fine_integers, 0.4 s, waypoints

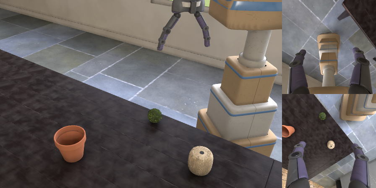R 325 -481 362, 0 0 -100, 0 100 0, 126, tips 0 -74 146, 0 74 147. L 347 -18 339, 0 0 -100, 0 -100 0, 126, tips 0 75 146, 0 -74 147. Camera 1027 -753 667, -82 16 -55, 19 98 1
32483,-48120,36229,13,-31380,-27,12610,0,-7437,14612,0,7362,14674,34690,-1799,33887,-31401,2,41,12610,0,7457,14601,0,-7407,14654

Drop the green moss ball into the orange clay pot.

32524,-48116,35034,9,-31407,-13,12610,0,-7436,14613,0,7360,14675,34699,-1837,32664,-31405,-2,14,12610,0,7457,14601,0,-7407,14654
